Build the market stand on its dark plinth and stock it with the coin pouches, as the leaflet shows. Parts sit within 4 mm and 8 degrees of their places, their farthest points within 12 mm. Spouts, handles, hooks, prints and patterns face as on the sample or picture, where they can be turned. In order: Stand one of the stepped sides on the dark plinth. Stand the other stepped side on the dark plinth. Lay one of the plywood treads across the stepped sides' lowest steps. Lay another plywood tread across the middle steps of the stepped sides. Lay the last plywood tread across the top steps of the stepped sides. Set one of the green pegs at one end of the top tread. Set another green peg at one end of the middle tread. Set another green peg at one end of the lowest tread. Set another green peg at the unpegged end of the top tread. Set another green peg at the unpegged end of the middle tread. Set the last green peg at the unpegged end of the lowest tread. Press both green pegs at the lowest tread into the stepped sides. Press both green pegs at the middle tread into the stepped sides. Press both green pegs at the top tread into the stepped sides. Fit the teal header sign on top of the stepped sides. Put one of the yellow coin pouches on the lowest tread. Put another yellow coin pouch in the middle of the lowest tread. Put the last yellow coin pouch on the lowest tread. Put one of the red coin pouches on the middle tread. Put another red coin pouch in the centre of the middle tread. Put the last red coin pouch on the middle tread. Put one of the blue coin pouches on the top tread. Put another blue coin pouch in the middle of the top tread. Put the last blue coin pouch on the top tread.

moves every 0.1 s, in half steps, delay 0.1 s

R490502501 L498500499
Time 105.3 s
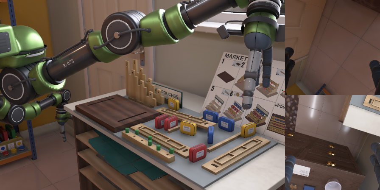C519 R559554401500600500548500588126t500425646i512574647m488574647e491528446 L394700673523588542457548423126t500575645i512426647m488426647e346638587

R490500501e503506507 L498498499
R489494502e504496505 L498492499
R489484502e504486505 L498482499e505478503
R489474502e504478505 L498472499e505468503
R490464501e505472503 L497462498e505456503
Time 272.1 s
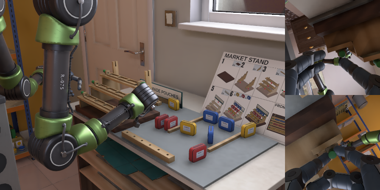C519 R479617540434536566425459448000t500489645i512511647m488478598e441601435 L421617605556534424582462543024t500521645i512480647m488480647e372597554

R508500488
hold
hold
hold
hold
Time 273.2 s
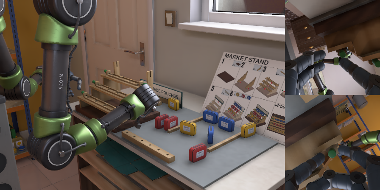C519 R480617539434536566425459448005t500476644i512520646m488478598e440601435 L420618605556534424582462543024t500521645i512480647m488480647e372597554

Rt500509502
Rt500510501i500495500
Rt500507500
hold
hold
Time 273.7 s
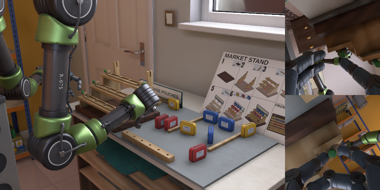C519 R480617539434536566425459448000t500486646i512516646m488478598e440601435 L420618605556534424582462543024t500521645i512480647m488480647e372597554

R512496486t500494500i500503500m500508522 L508508488
R520494473t500493500i500504500m500535546 L515516481502500501500
R520492458502504501500 L515516481
R509492451504510501500m500535529 L510508488
R487494458504512501500m500521511
R469496475503510502500 L502500494
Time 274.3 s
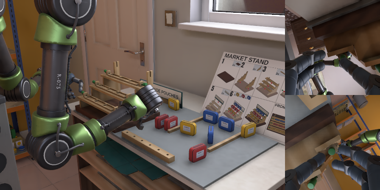C519 R483616533436535568424459450020t500479646i512520646m488513644e435600434 L422620603556535424582462543024t500521645i512480647m488480647e372598552

R463498495502506501500 L505500489
R468502508 L511502483
R477504513 L513504480
R483506515 L513506480
R486508515 L513506480
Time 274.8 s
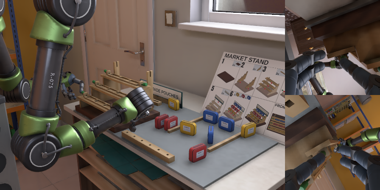C519 R477616533438534571422459452024t500479645i512520646m488520647e432599430 L424620601556535424582462543024t500521645i512480647m488480647e372598550

R482508517 L514506476500500500500
R482506517 L514506476t500504502
R482504517 L515506477
Rt500499501 L512504482t500506502
R489502509
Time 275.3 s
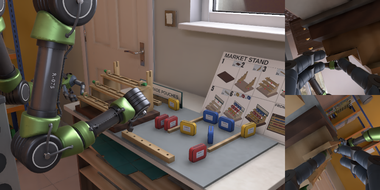C519 R475617535439535571422460453023t500480645i512520646m488520647e433598428 L426621599556535425581462544020t500517644i512480647m488480647e373599547

Lt500509503
Rt500498502 Lt500510504
Lt500511504
Rt500497502 Lt500512504
L508502484t500513505
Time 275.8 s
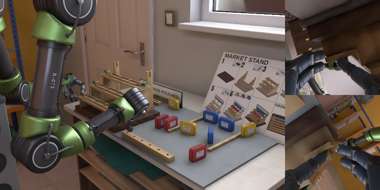C519 R476617536440535572421460454022t500480645i512520646m488520647e433598427 L426621599557535425581462544020t500517644i512480647m488480647e373599547

Lt500513505
Rt500496503 Lt500514505
Lt500514504
R488500507 L508502484t500515504
R496498495t500495503 L497498493
